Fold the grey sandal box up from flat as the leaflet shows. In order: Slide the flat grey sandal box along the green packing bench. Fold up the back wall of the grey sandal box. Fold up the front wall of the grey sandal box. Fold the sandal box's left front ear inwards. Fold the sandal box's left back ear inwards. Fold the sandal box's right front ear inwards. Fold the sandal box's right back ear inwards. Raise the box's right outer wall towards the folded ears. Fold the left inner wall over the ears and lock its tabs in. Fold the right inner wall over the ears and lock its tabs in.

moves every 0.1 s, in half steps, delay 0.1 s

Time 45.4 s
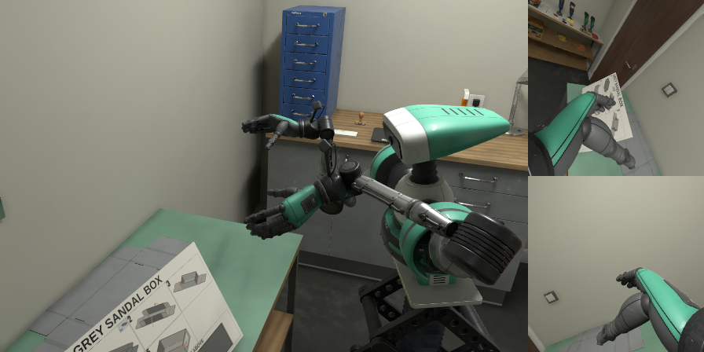C525 R496619574422535447437466570096t515488623i521606624m504606625r487607622l472604602e566690609 L501626476419536547542480588096t515512623i521394624m504394625r487393622l472396602e593604405

hold
E499510
E498535
E496568
E495597
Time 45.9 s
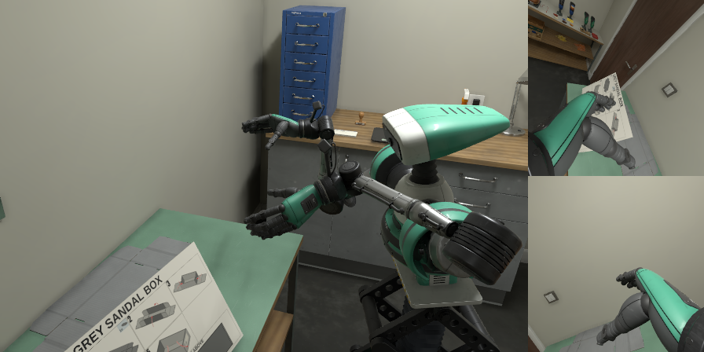C525 R496619574422535447437466570096t515488623i521606624m504606625r487607622l472604602e566690609 L501626476419536547542480588096t515512623i521394624m504394625r487393622l472396602e593604405

E494611
E494605
E496580
hold
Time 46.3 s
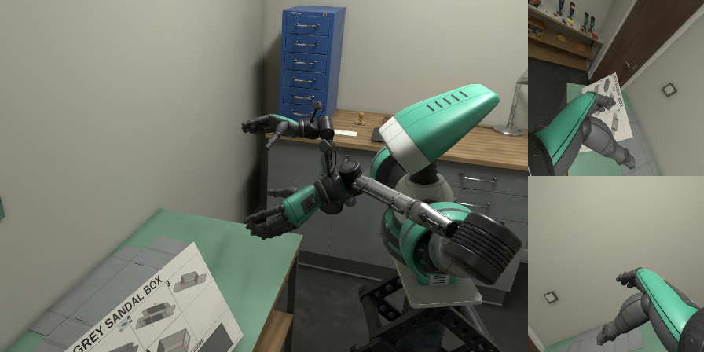C525 R496619574422535447437466570096t515488623i521606624m504606625r487607622l472604602e566690609 L501626476419536547542480588096t515512623i521394624m504394625r487393622l472396602e593604405

hold
hold
hold
hold
hold
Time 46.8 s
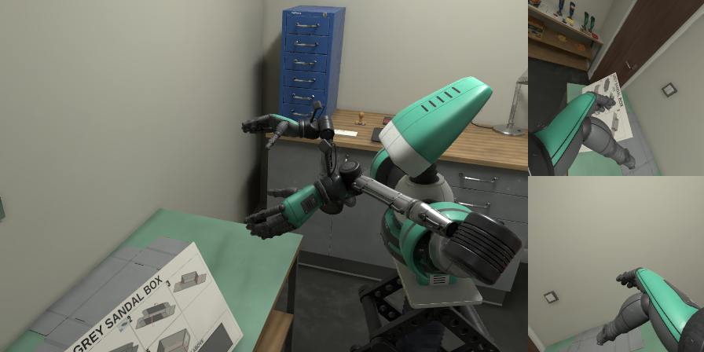C525 R496619574422535447437466570096t515488623i521606624m504606625r487607622l472604602e566690609 L501626476419536547542480588096t515512623i521394624m504394625r487393622l472396602e593604405

hold
B500498500
B499493499
B497484498
B496474497
B495465497
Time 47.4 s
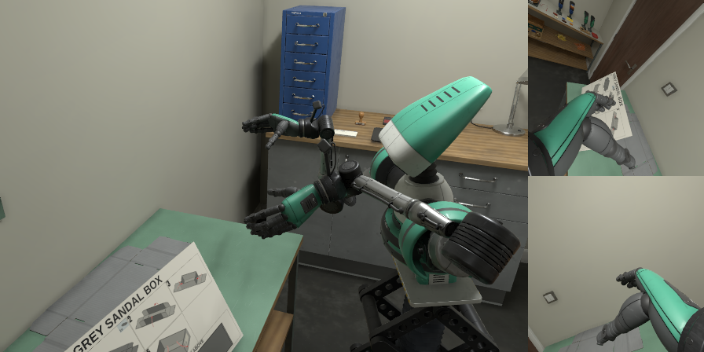C525 R496619578422535448437466570096t515488623i521606624m504606625r487607622l472604602e568690616 L501626480420536547543480588096t515512623i521394624m504394625r487393622l472396602e594604411

B494459496
B492454496
B491449495
B491446495
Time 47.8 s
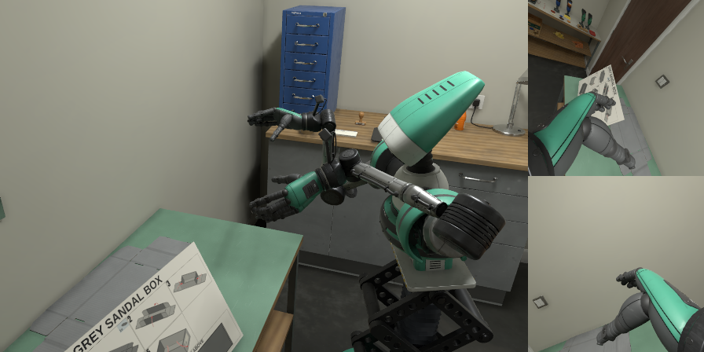C525 R501619598422535449438466571096t515488623i521606624m504606625r487607622l472604602e573690635 L504626500420536548544480588096t515512623i521394624m504394625r487393622l472396602e597604431

B492446494
R500500504 B492447495
B492449495
L500500496 B492452495
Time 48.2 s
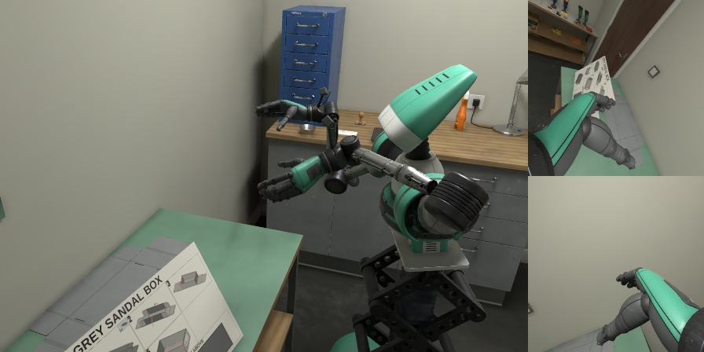C525 R506619624421535450439467572096t515488623i521606624m504606625r487607622l472604602e579690659 L509626525421536549545480587096t515512623i521394624m504394625r487393622l472396602e600604454

B493458495
B494465497
B496473498
B497482498
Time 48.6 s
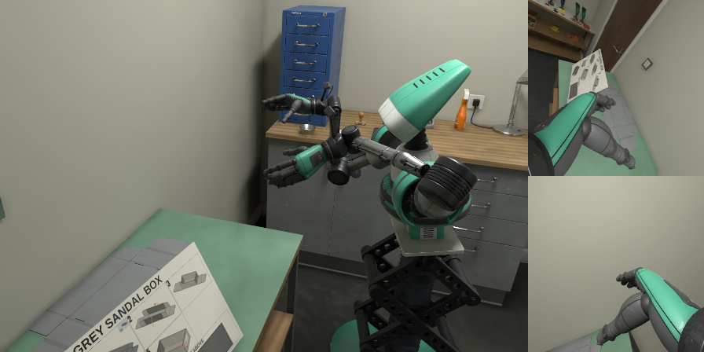C525 R512619642420535451440467573096t515488623i521606624m504606625r487607622l472604602e584690674 L513626544421536550546480587096t515512623i521394624m504394625r487393622l472396602e602604469

B499491499
hold
hold
hold
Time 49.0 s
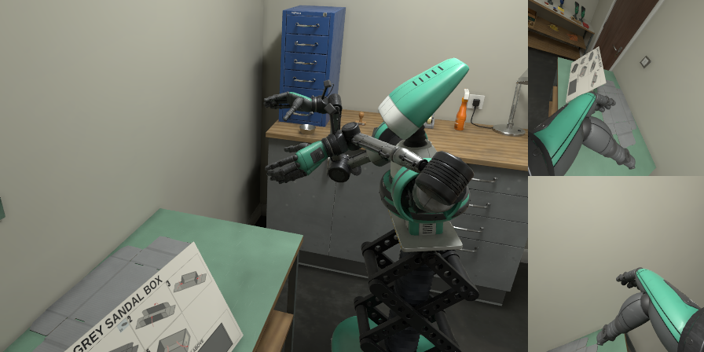C525 R512619645420535451440466573096t515488623i521606624m504606625r487607622l472604602e584690677 L513626547421536550546480586096t515512623i521394624m504394625r487393622l472396602e602604472

hold
hold
Lt501500500i500499500
Lt524485503i501491496m500495499r500499500
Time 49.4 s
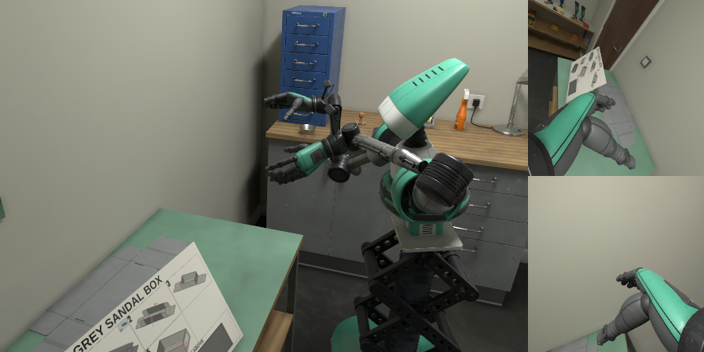C525 R512619645420535451440466573096t515488623i521606624m504606625r487607622l472604602e584690677 L513626547421536550546480586096t515512623i521394624m504394625r487393622l472396602e602604472

Lt552455494i502480490m500483497r499490497l499497498
Lt557426475i505465476m500470490r498479491l496495496
Lt528412457i505469475m500463481r496475486l491488490
Lt493428458i503483484m500472482r496475482l489482483
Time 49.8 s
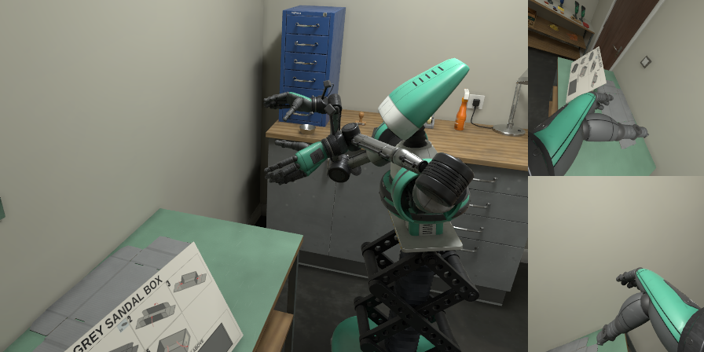C525 R512619645420535451440466573096t515488623i521606624m504606625r487607622l472604602e584690677 L513626547421536550546480586073t576456610i525367608m504369619r486377616l470394601e602604472

Lt479458475m501486489r497485487
Lt485484491i500501501r499495496l497496495
Lt494499501i495515514m500513510r500504504l499498498
Lt494515510i490545528m499553521r502533518l501513510
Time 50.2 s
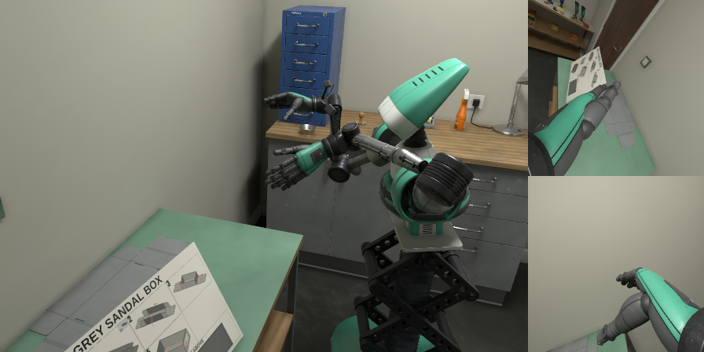C525 R512619645420535451440466573096t515488623i521606624m504606625r487607622l472604602e584690677 L513626547421536550546480586031t561400576i526359599m505349605r483359602l461381590e602604472

Lt487529512i491576526m500594499r505580508l507549514
Lt475540505i497575511m502586463r507592468l515576490
Lt470541495i500546500m503550450r505562450l514563460
Li501519497r503519458l514527459
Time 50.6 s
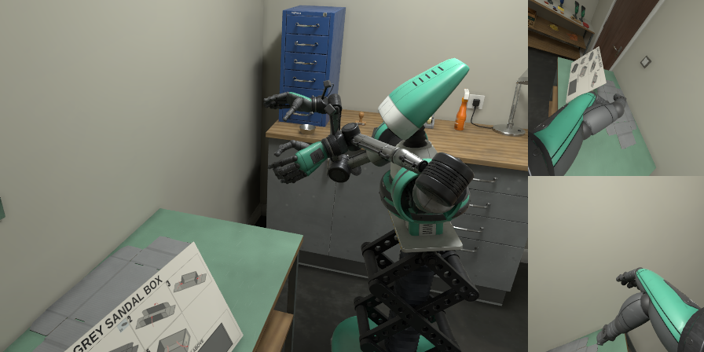C525 R512619645420535451440466573096t515488623i521606624m504606625r487607622l472604602e584690677 L513626547421536550546480586000t540433588i517439628m505450594r489454595l468451595e602604472

Lt488514496l504503478
Lt496504498i500502500r500499494l500500493
Rt502501500i500501500 Lt497503498i500502499l500500496
Rt524515503i501509496m500505499r500501500 Lt498502499i500503499l500500498
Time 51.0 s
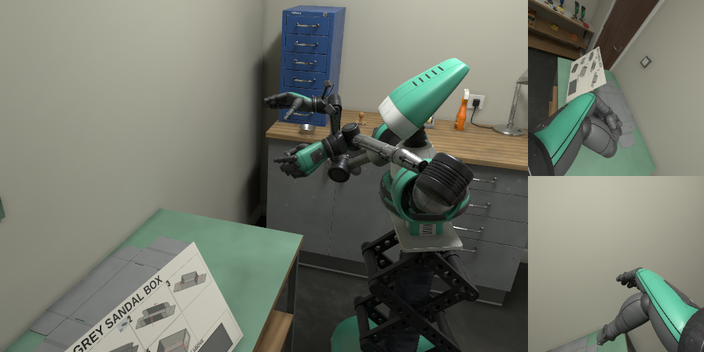C525 R512619645420535451440466573096t515488623i521606624m504606625r487607622l472604602e584690677 L513626547421536550546480586000t523454582i517448626m506457575r490459567l478461561e602604472

Rt552545494i502520490m500517497r499510496l499503498 Lt499501499i500502499
Rt557573475i505535476m500530490r498521491l496505496 Lt499500499
Rt528588457i505531475m500537481r496525487l491512490
Rt492572458i503517484m501528481r496525482l489518483 Li500498501
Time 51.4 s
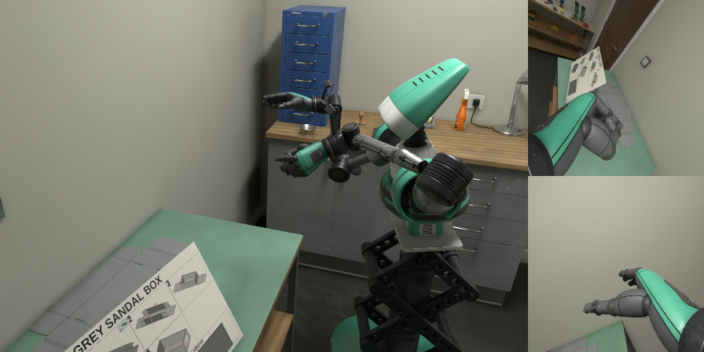C525 R512619645420535451440466573073t576544609i525633608m504631619r486623616l470606601e584690677 L513626547421536550546480586000t521456580i518454624m506457575r490459567l478461560e602604472

Rm501514489 Li500498501
Rt486515491i500499501m500504496r499506495l497504495
Rt494501502i495485514m499488510r500496504l499502498
Rt494486510i490455528m499446522r501465519l501487510
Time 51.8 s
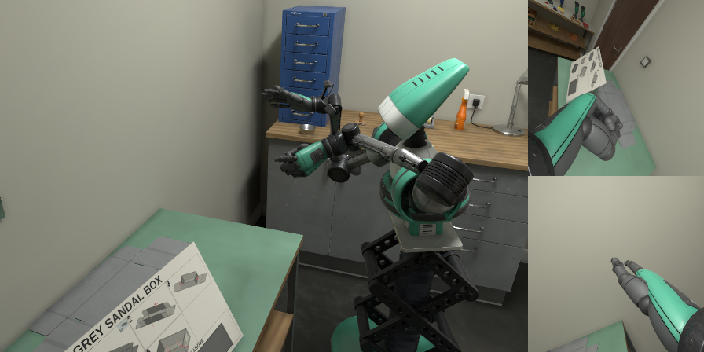C525 R512619645420535451440466573032t561600576i526641599m504651605r483642601l461619590e584690677 L513626547421536550546480586000t521456580i518452625m506457575r490459567l478461560e602604472

Rt486471512i491424526m501406499r505419508l507451514
Rt475460505i497425511m502413463r507409467l515424490
Rt469459494i501454500m502450450r505440449l514437460
Ri501483497l514473458
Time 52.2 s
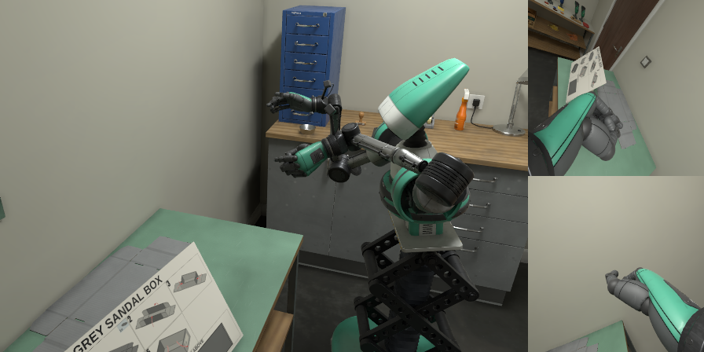C525 R512619645420535451440466573000t540567588i517560628m505550594r489546594l468549595e584690677 L513626547421536550546480586000t521456580i518452625m506457575r490459567l478461560e602604472

Rt487485495l504497477
Ri500498499r500500494
Rt498498499i500495499m500500499l500500497
Rl500500499 L500504498504500498500
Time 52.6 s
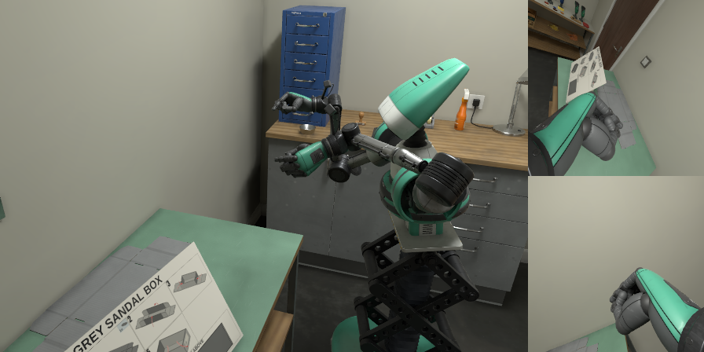C525 R512619645420535451440466573000t522545581i517552625m506543575r490540568l478539561e584690677 L513626547421536550546480586000t521456580i518452625m506457575r490459567l478461560e602604472

Ri500496499 L500512496510500493500
Ri500499500 L502524494519500486500e508510493
L504534494529498480500e511514487
L508542495538498473500e511522483
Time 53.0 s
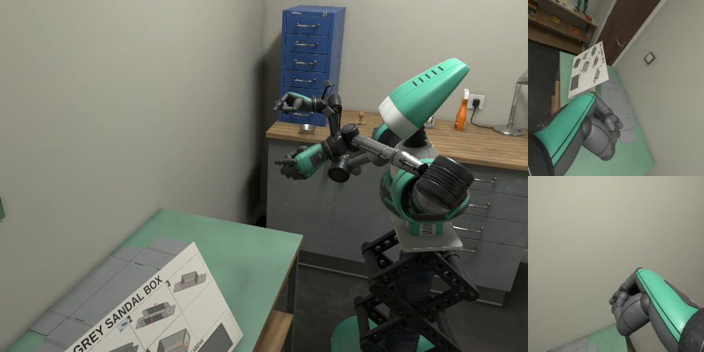C525 R512619645420535451440466573000t521544581i517548625m506543574r490540567l478539560e584690677 L513630546424536554544469584000t521456580i518452625m506457575r490459567l478461560e603607470

L510550499548498466500e510530479
L512552503559496463500e514536477
L517550511571494458500e514544475
L520540521581494456500e514552473
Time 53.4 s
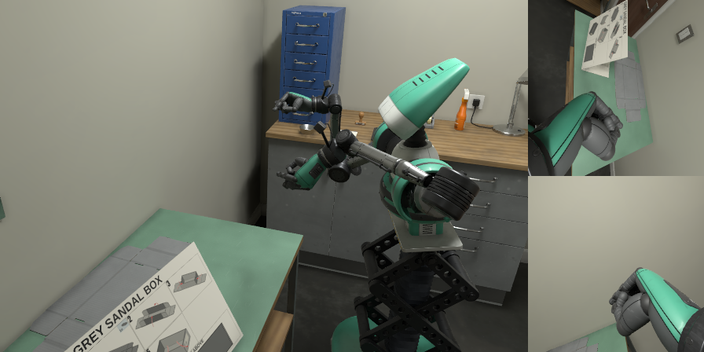C525 R512619645420535451440466573000t521544581i517548625m506543574r490540567l478539560e584690677 L516640547431531565530430565000t521456580i518452625m506457575r490459567l478461560e606614465

L520528530591492453500e512558475
L521516536598490448500e508564477
L515500537604486446500e506570477
L507482534610484443500e503574482
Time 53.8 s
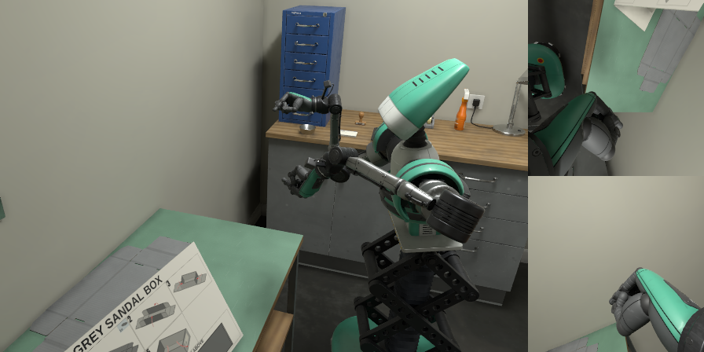C525 R512619645420535451440466573000t521544581i517548625m506543574r490540567l478539560e584690677 L520644554433506574496400505000t521456580i518452625m506457575r490459567l478461560e608627460

L498470526614482439500e499578486
L485464517615480435500e495582490
L472466506613478431500e492580495
L461476495611476427500e486582503
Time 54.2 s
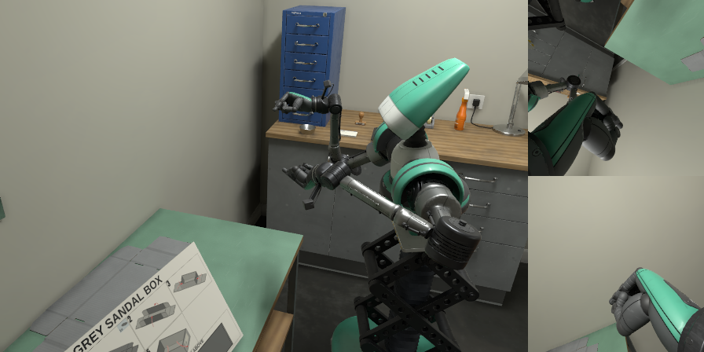C525 R512619645420535451440466573000t521544581i517548625m506543574r490540567l478539560e584690677 L518637558420484558462440430000t521456580i518452625m506457575r490459567l478461560e607642458

L451490490604478424500e479584508
L449504492598480422500e475578512
L449532494590484419500e475576516
L450546502580486420500
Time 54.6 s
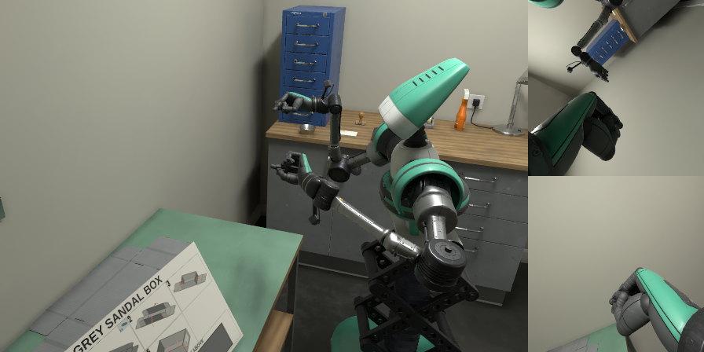C525 R512619645420535451440466573000t521544581i517548625m506543574r490540567l478539560e584690677 L507637555407500536466527410000t521456580i518452625m506457575r490459567l478461560e603658460

L459560513570490420500
L470568526560494421500
L481572534550496426500e472544524
L491570539541498433500e476542524
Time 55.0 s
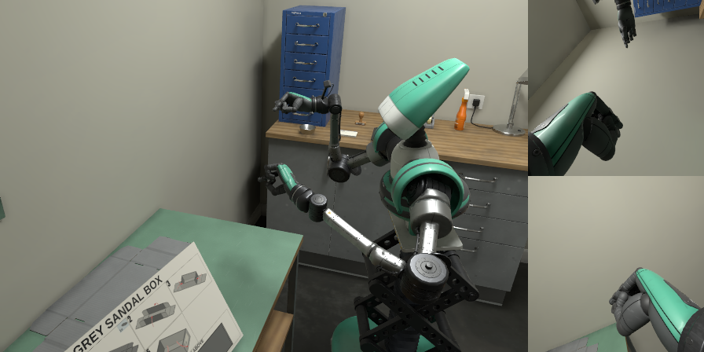C525 R512619645420535451440466573000t521544581i517548625m506543574r490540567l478539560e584690677 L499652559415536539503577436000t521456580i518452625m506457575r490459567l478461560e597669465

L501566542534502441500e480536522
L507554540526502450500e481524520
L509544533519502458500e485518515
L508530527512504471500e487512511
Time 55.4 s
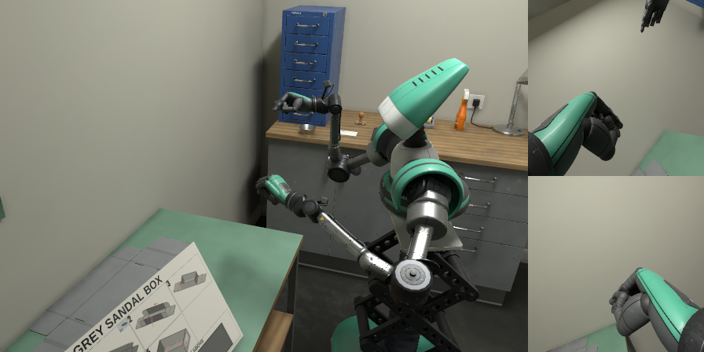C525 R512619645420535451440466573000t521544581i517548625m506543574r490540567l478539560e584690677 L500666568435557550536581455000t521456580i518452625m506457575r490459567l478461560e593675469

L507520517507502481500e492508507
L505510508
hold
hold
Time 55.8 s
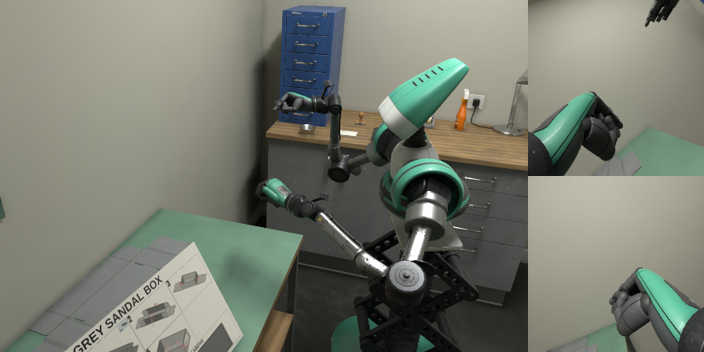C525 R512619645420535451440466573000t521544581i517548625m506543574r490540567l478539560e584690677 L501670571442562554545579458000t521456580i518452625m506457575r490459567l478461560e592676470

L500498500
hold
L496498498
L483494491500498502500
L460488479500492506500
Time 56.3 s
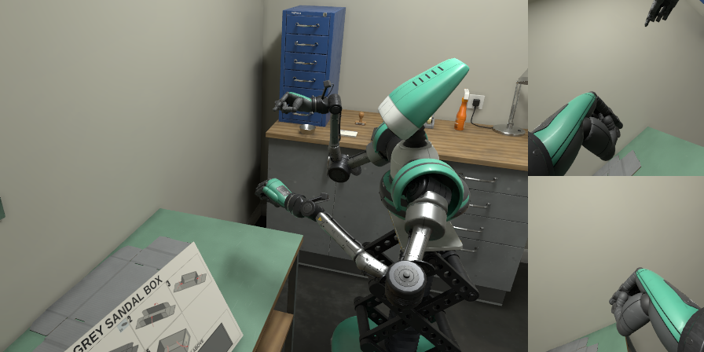C525 R512619645420535451440466573000t521544581i517548625m506543574r490540567l478539560e584690677 L501669571442562553545579458000t521456580i518452625m506457575r490459567l478461560e591676470

L433482465499484510500e484524521
L410478449497478512500e478534532
L393476434497472514500e473538540
L379480417499468512500e468540549
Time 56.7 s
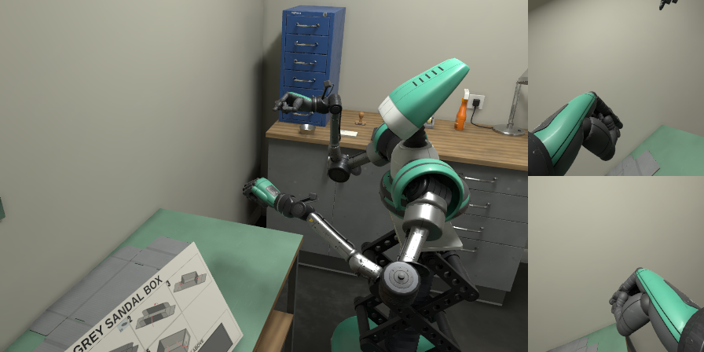C525 R512619645420535451440466573000t521544581i517548625m506543574r490540567l478539560e584690677 L485665562432558545544581462000t521456580i518452625m506457575r490459567l478461560e586681476

L374492406499464508500e464542557
L376510397498462504500e463542565
L382530397498464498500e462540575
L394556406499466490500e462538581
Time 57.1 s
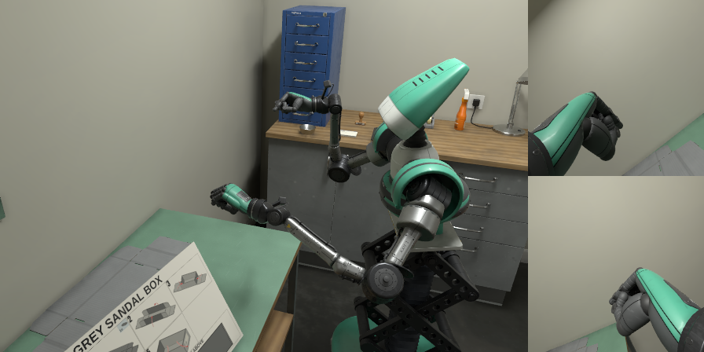C525 R512619645420535451440466573000t521544581i517548625m506543574r490540567l478539560e584690677 L459665541421555526549583473000t521456580i518452625m506457575r490459567l478461560e578689488

L410580423499470484500e464532583
L425604444498476478500e467528585
L441614468500482476500e470520583
L459620493500490474500e476514578
